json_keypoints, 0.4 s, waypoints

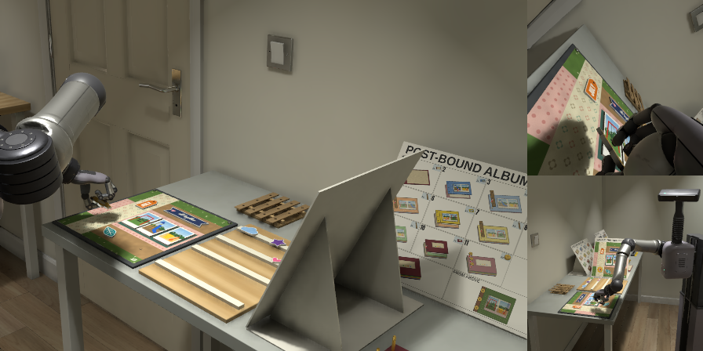R 534 31 848, 10 -25 -96, 73 -64 24, 6, tips 13 24 88, 16 48 87, 5 37 60, -9 34 54. Base. Camera -723 -888 1509, 87 35 -35, 38 -92 3
{"arm": {"points": [521.5, 60.9, 963.7, 524.3, 39.7, 844.9, 543.3, 23.1, 851.2], "thumb": [13.4, 23.7, 88.2], "index": [16.0, 48.1, 86.5], "middle": [5.1, 36.5, 59.9], "ring": [-8.6, 33.8, 53.8]}, "base": [0.0, 0.0, 0.000]}

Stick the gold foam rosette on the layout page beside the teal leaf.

{"arm": {"points": [527.7, 73.2, 953.0, 520.0, 42.9, 836.7, 535.0, 30.2, 840.8], "thumb": [15.0, 33.6, 86.2], "index": [16.4, 39.8, 86.7], "middle": [5.1, 36.6, 55.5], "ring": [-8.6, 33.8, 50.9]}, "base": [0.0, 0.1, 0.000]}
